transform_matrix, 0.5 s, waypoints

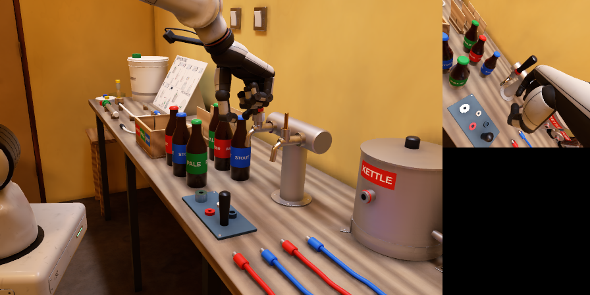R 557 195 232, 6 -6 -100, 74 67 0, 10, tips 24 44 154, 25 90 156, 9 62 103, -14 58 89, -31 57 80. Base. Camera 449 -704 467, 7 95 -31, 100 -6 1
matrix: -0.670 0.740 0.064 0.557 0.737 0.673 -0.064 0.195 -0.090 0.004 -0.996 0.232; gripper: 0.010; thumb: 0.024 0.044 0.154; index: 0.025 0.090 0.156; middle: 0.009 0.062 0.103; ring: -0.014 0.058 0.089; little: -0.031 0.057 0.080
base: 0.000 0.000 0.000

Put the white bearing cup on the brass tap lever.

matrix: -0.429 0.902 0.056 0.515 0.892 0.432 -0.130 0.202 -0.141 -0.005 -0.990 0.166; gripper: 0.009; thumb: 0.024 0.044 0.155; middle: 0.009 0.062 0.105; ring: -0.014 0.058 0.094; little: -0.030 0.056 0.085
base: -0.001 0.000 0.000
